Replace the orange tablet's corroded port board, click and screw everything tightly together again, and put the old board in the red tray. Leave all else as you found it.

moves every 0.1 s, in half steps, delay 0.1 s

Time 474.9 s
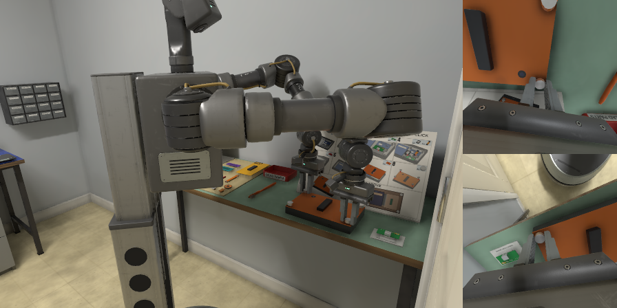C517 R584616441500600500433500574019e575524386 L566616496500600500433500574018e552507541

R500498500500464500500e501484502 L500500500500464500500
R500498500500416500500 L500500500500416500500
R500498500500386500500 L500500500500386500500
R500500500500380500500e498470509 L500500500500378500500
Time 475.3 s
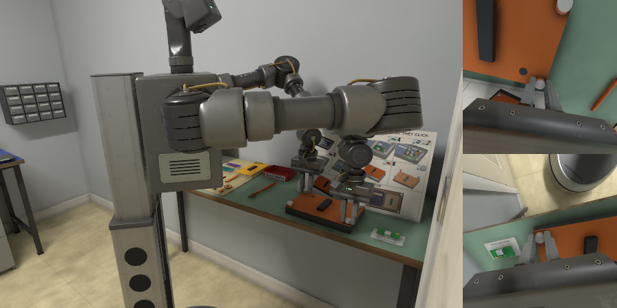C517 R584616441500600500409500542018e575520387 L566616496500600500410500543018e552510543

R500500500500380500500 L500500500500378500500
R500500500500378500500 L500500500500380500500
R500500500500378500500 L500500500500380500500
R500500500500378500500e496470516 L500500500500378500500e500516508
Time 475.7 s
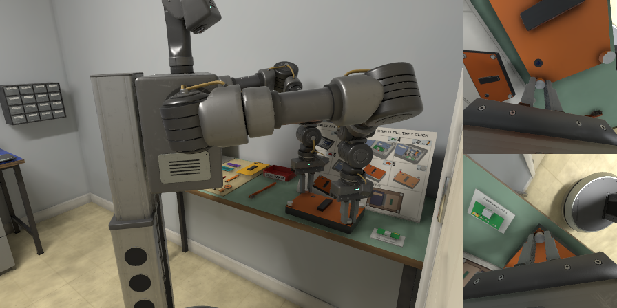C517 R584616441500600500410500456018e574515390 L566616496500600500410500456018e552515546

R500500500500378500500 L500500500500378500500
R500500500500378500500 L500500500500378500500
R500500500500380500500 L500500500498378501500
R500500500500380500500e498488507 L500500500498378501500e496516507
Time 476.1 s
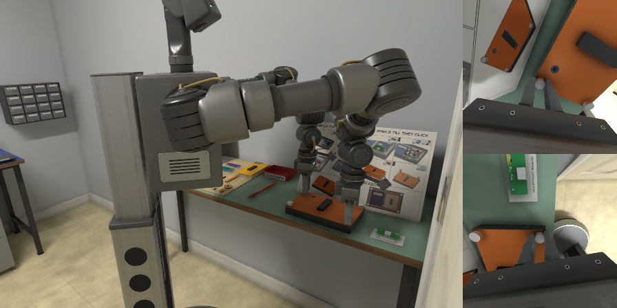C517 R584616441500600500479500402018e573509393 L566616496500600500478500402018e552519548

R500500500500378500500e499496502 L500500500500378500500
R500500500500378500500e500500500 L500500500501380502500
R500500500500378500500e500500500 L500500500501380502500
R500500500500378500500e500498500 L500500500500378500500e500498500
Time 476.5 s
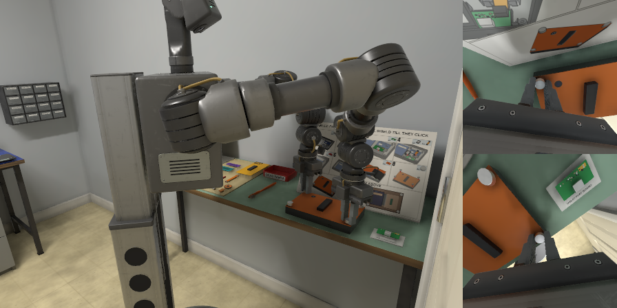C517 R584616441500600500563500422018e573509393 L566616496500600500563500422018e551522549

R500500500500380500500e501502496 L500500500500378500500
R500500500500378500500 L500500500500378500500
R500500500500378500500e500500500 L500500500500378500500e500498500
R500500500500380500500e499500498 L500500500500378500500e503488497
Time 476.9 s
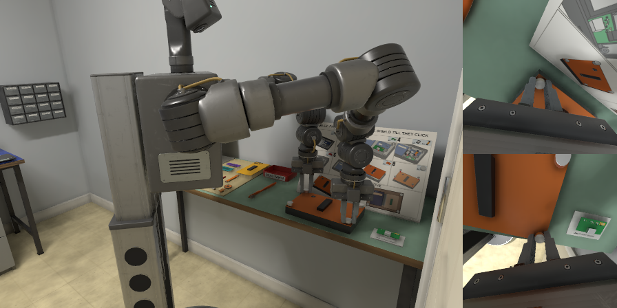C517 R584616441500600500600500501018e573508393 L566616496500600500600500501018e551522549

R500500500500380500500e501502496 L500500500500380500500
R500500500500376500500 L500500500500378500500e501504502
R500500500500376500500e496486509 L500500500500378500500e501494498
R500500500500380500512 L500500500500380500512
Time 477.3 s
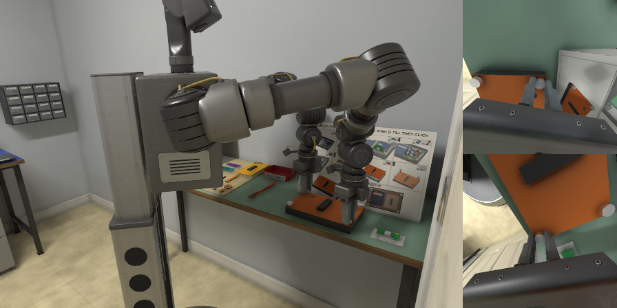C517 R584616441500600500562500578018e573507394 L566616496500600500562500578018e552522549

R500500500500414500500 L500500500500412500500
R500500500500462500500 L500500500498462501500
hold
R500498500500502500500
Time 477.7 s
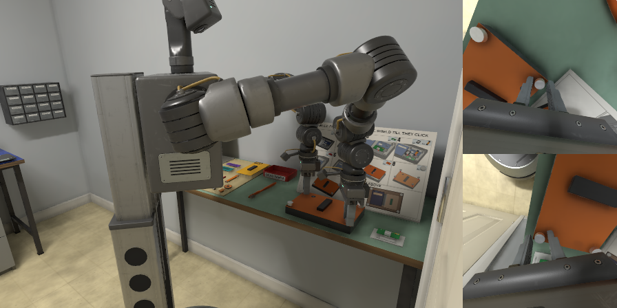C517 R584616441500600500516500599030e572505396 L566616496500600500517500599030e551523550

R500498500500536500500 L499500498500536500500e502488491
R500500500500584500500 L500500500500584500500
R499502498500614500500 L500500500500614500500
R499502498500622500500 L498500501500622500500e502480491
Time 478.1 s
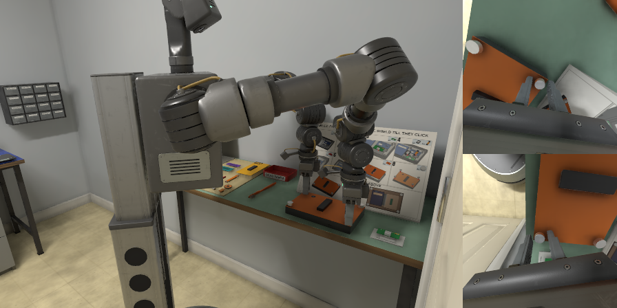C517 R584616441500600500554500584030e573508393 L566616496500600499554501584030e552521548

R500500500500620500500 L498500501500620500500
R500500500500622500500 L500498500499622498500
R500500500500622500500e503522489 L500500500499622498500e502480491
R500500500500622500500 L500500500502622499500
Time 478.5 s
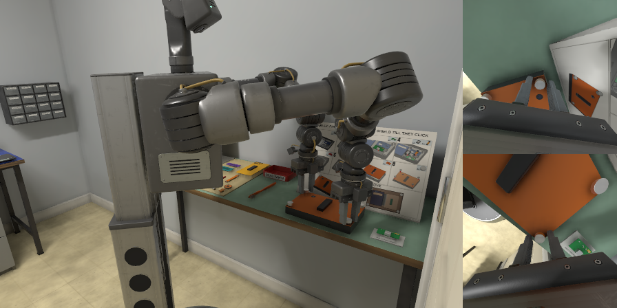C517 R584616441500600500599500511030e574514390 L566616496500600499599500512030e552516547

R498500501500622500500 L500498500500624500500
R500500500500622500500 L500498500500622500500e500482494
R500500500500622500500 L499500502500622500500e501474487
R501500502499622498500 L498500499500622500500
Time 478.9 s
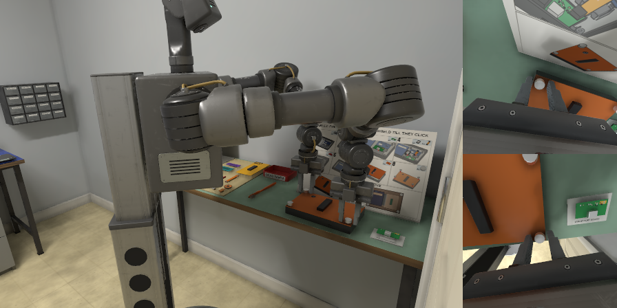C517 R584616441500600500571501429030e575519387 L566616496500600500570500429030e552512544

R498500501498622501500e501518498 L499498498499622498500
R500498500500620500500e500502500 L500500500499620498500
R500500500500620500500 L501500502500620500500
R500500500500622500500e501498502 L500500500500622500500e499498498
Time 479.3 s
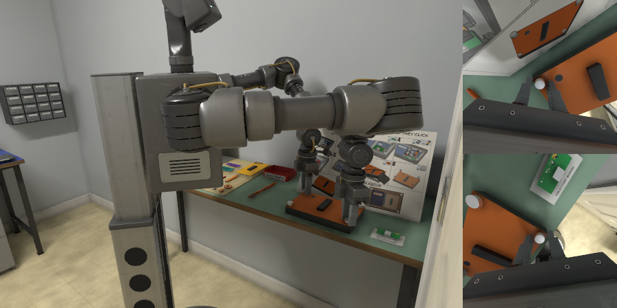C517 R584616441500600500489500401030e575522386 L566616496500600500489500401030e552508542

R500500500500622500500 L499500498500622500500
R500498500500622500500e499494504 L500500500500622500500e500498500
R498500501500622500500e501496502 L500498500500622500500e500506506
R500500500500622500500e499502502 L500500500500622500500
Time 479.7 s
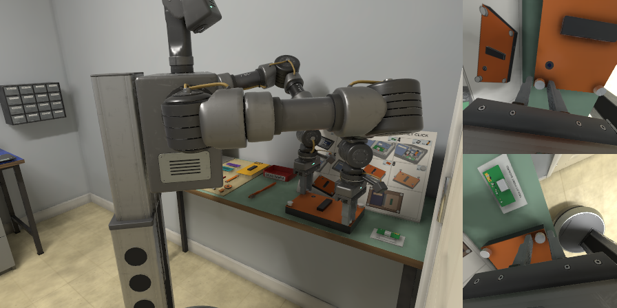C517 R584616441500600500415500447030e575521387 L566616496500600500415500447030e552508542

R498500501500622500500e500502500 L500502500500622500500
R500500500500622500500e500498500 L500500500500620500500e500498500
R499500498500622500500e500496500 L500498500500622500500
R500500500500620500500 L499500502500620500500
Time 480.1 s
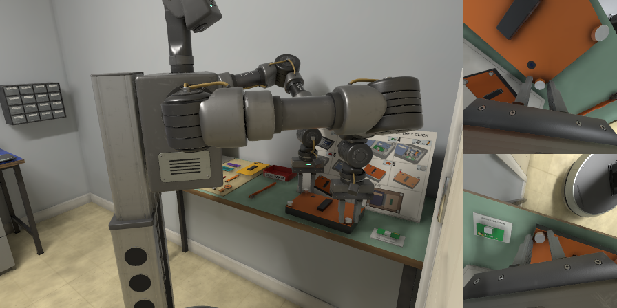C517 R584616441500600500406500533030e575522387 L566616495500600500406500533030e552507541

R500498500500586500500e499508498 L500498500500586500500
R500500500500538500500 L499498498500538500500
L500500500
hold
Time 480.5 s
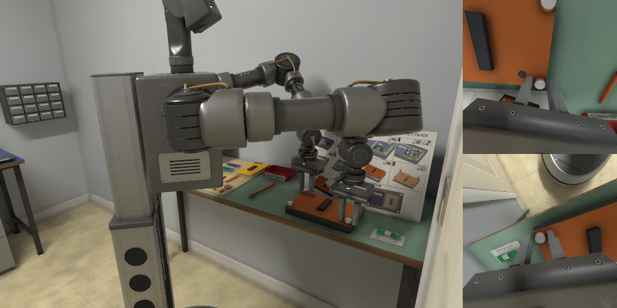C517 R584616441500600500433500574030e575523387 L566616495500600500433500575030e552505540

R500498500500500500470 L501500502500500500470
L500500500
hold
hold
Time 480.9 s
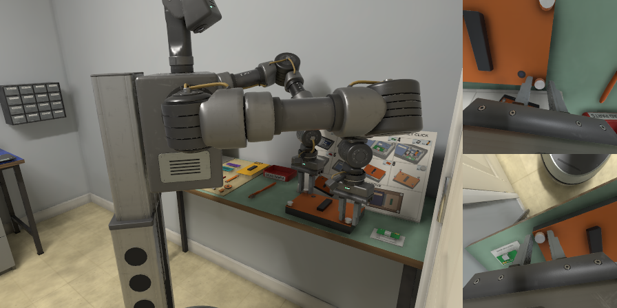C517 R584616441500600500433500574020e575523386 L566616496500600500433500575022e552505540

hold
hold
R500500500500498500500 L500500500500498500500
R500500500500464500500 L500500500500464500500
R500500500500416500500 L500500500500416500500
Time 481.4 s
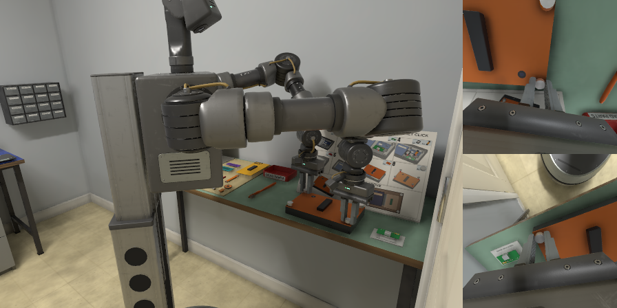C517 R584616441500600500431500572018e575522386 L566616496500600500431500572018e552506540

R500500500500388500500e498474509 L500500500500386500500
R500500500500378500500 L500500500500378500500
R500500500500376500500 L500500500500378500500
R500500500500378500500e498474513 L500500500500378500500e500518515
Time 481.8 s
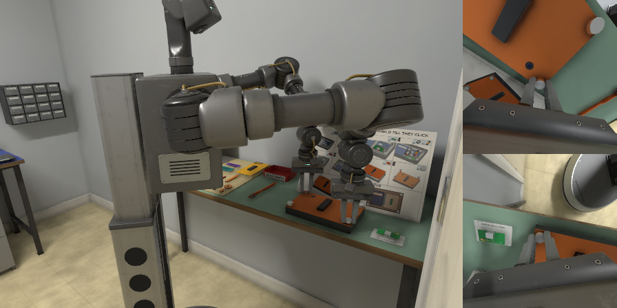C517 R584616441500600500400500499018e575517388 L566616496500600500400500499018e552511543

R500500500500378500500 L500500500500378500500
R500500500500380500500 L500500500500378500500
R500500500500380500500e495472518 L500500500500380500500e500516506
R500500500500378500500 L500500500500378500500
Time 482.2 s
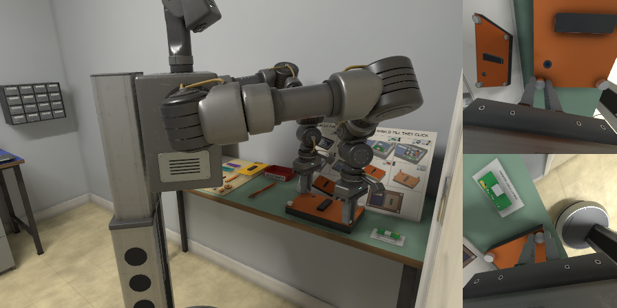C517 R584616441500600500438500422018e574512391 L566616496500600500438500421018e552515546

R500500500499378498500 L500500500500378500500
R500500500499378498500e498490507 L500500500500378500500
R500500500500378500500 L500500500500380500500
R500500500500378500500e501500502 L500500500500378500500e496516509
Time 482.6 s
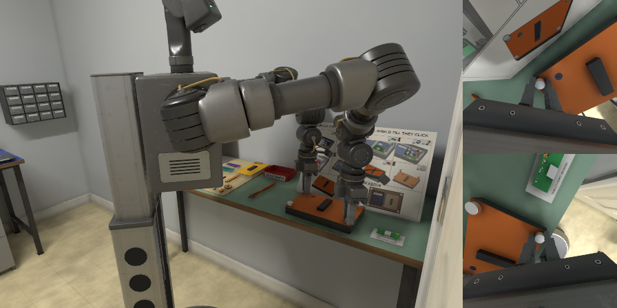C517 R584616441500600500522500403018e573508393 L566616496500600500522500403018e552519548

R500500500500378500500e501506498 L500500500500378500500
R500500500500378500500e501502496 L500500500500378500500
R500500500500378500500e501500502 L500500500500376500500e496512507
R500500500500378500500e499498502 L500500500500376500500e502496501
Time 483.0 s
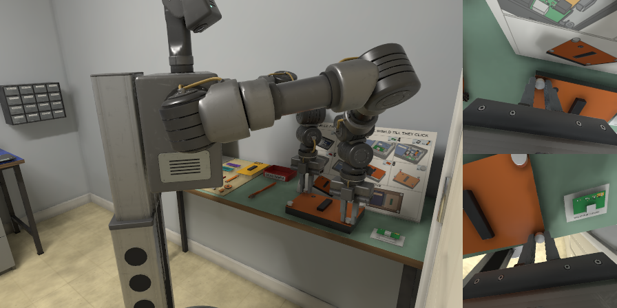C517 R584616441500600500590500457018e573508393 L566616496500600500590500457018e551522549

R500502500500378500500e501506502 L500500500500380500500
R500500500500378500500 L500500500500380500500e499508504
R500500500500378500500e500502500 L500500500500378500500e502494499
R500500500500380500500 L501500502501378502500e501494498
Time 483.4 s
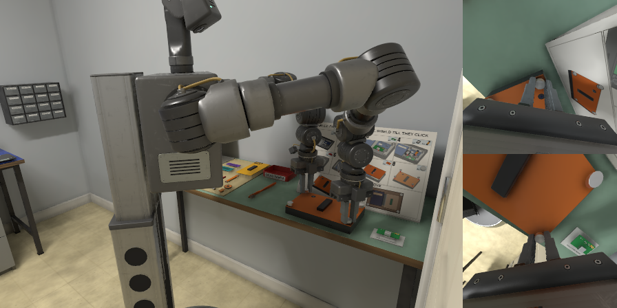C517 R584616441500600500590500544018e573508393 L566616495500600500590500544018e552522549

R500502500500378500500 L500500500501378502500
R500500500498378501500 L498502501500378500500e497516505
R500500500498414501500 L498500501499414498500
R500500500500462500500 L500500500500462500500
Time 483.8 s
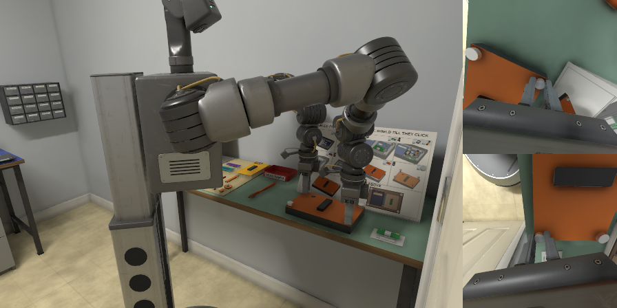C517 R584616441500600500525500597018e572504397 L566616496500600500525500597018e551524549

hold
hold
R500500500500500500512 L500500500500500500512
hold
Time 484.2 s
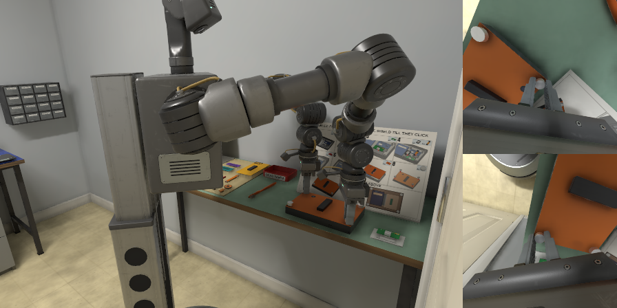C517 R584616441500600500517500599018e572504397 L566616495500600500517500599018e551524549

hold
hold
R499500498500502500500 L500500500500502500500
R500492500500532500500 L498492501500534500500
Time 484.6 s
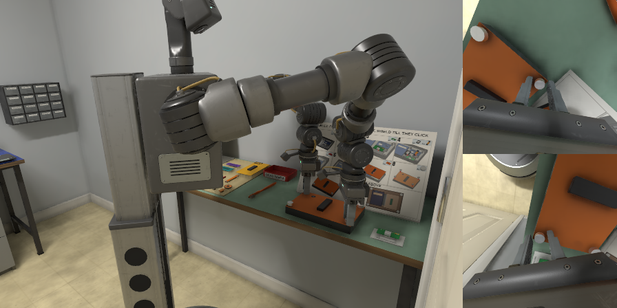C517 R584616441500600500517500599030e572504397 L566616496500600500517500599030e551524549

R500480500500574500500 L498480499500578500500
R501476504500600500500 L496476495500606500500e501464498
R504482507500606500500 L493480491500612500500e502464493
R509488510500608500500 L490486488500614500500e503472489
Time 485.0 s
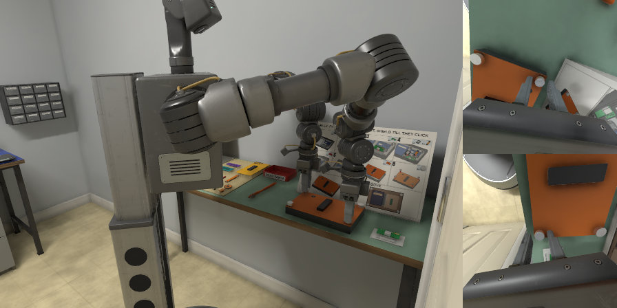C517 R585612441500600500565500576030e573505394 L565612495500600500568500574030e552518548

R512494513500610500500 L488494487500616500500e504478484
R513498517500608500500 L487498483500614500500
R513498517500608500500 L486498481500614500500
R513500517500608500500 L486498481500614500500
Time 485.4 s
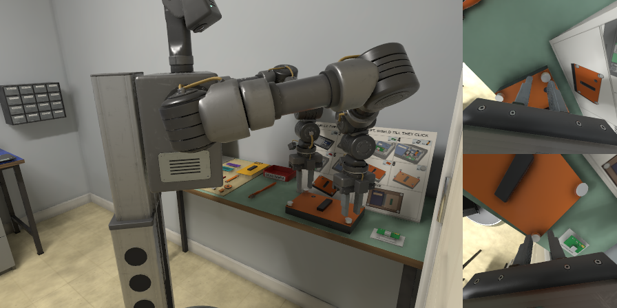C517 R587611444500600500600500506030e574510394 L563611492500600500600500498030e552514545

R515500516499608498500 L485500484500614500500e504482478
R516500518499608498500 L485500484500614500500
R514500519500606500500 L485498484500612500500
R513500517500606500500 L484498482500612500500
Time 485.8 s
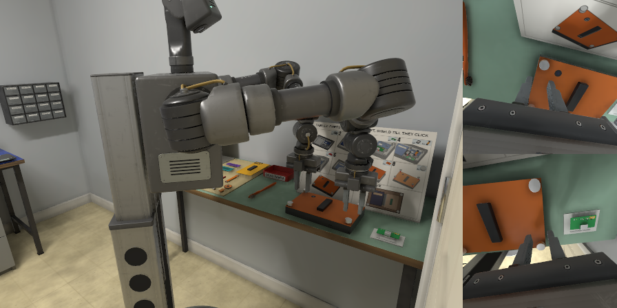C517 R590611448500600500574500432030e574517396 L560611488500600500565500424030e553511540

R513500517500608500500e499510519 L486500481500614500500e504486478
R515500516499610498500e498502521 L487500483500614500500e504482476
R514498519499608498500e497498526 L485498484498614501500e502484477
R513500517500608500500e496502524 L485498484498614501500e501486481
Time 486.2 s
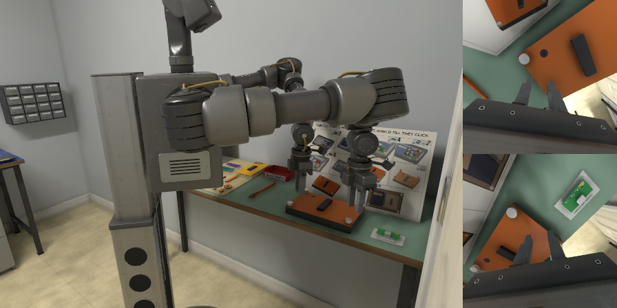C517 R593611452500600500503500400030e574518400 L557611484500600500487500401030e554508535

R516498518500606500500e496500524 L485500484500614500500e502486477
R515500516500608500500e496504524 L484500482500614500500e502488472
R515498516500608500500e496504524 L486498481500614500500e502484477
R513500517500608500500e496508524 L487498483500614500500e501488475
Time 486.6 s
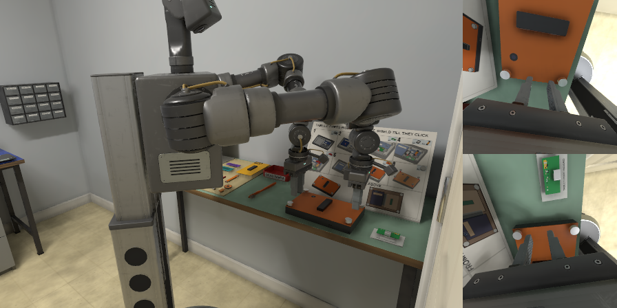C517 R597611456500600500431500428030e573519405 L553611481500600500418500443030e555505530

R514500519500610500500e495506524 L484500482500614500500e502486477
R514500519500608500500e495508524 L485500484500614500500e501488475
R515498516499608498500e495506524 L485500484500614500500e500486477
R513498517499608498500e493504527 L487498483498614501500e498486478
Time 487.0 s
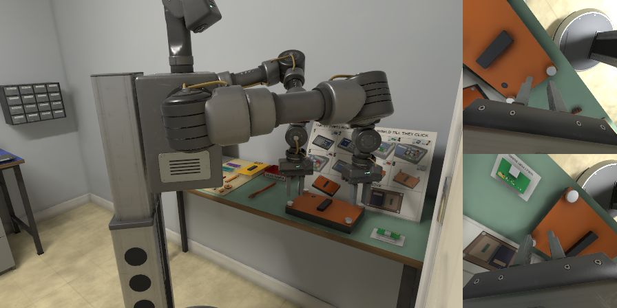C517 R600611459499600500400499500030e572521410 L550611477500600500403500524030e555502524

R513500517500606500500e493506527 L484498482500612500500e499486475
R514500519500608500500e492506529 L484498482500614500500e499490469
R516500518500608500500e491508527 L486500481500612500500e500490471
R510500512500576500500e493506521 L490500488500580500500e499492482
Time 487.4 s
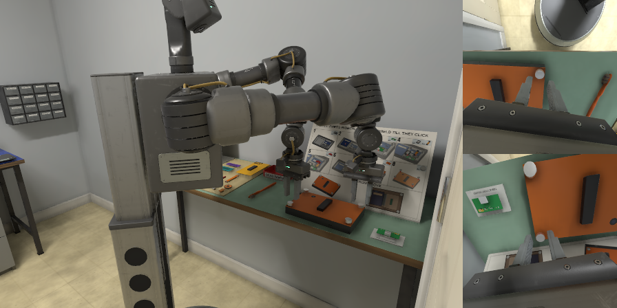C517 R603611463500600500429500571030e570522416 L547611473500600500452500588030e554500518

R504500505500534500500 L494500495500536500500e500498492
L500500500500508500500
hold
L500500500
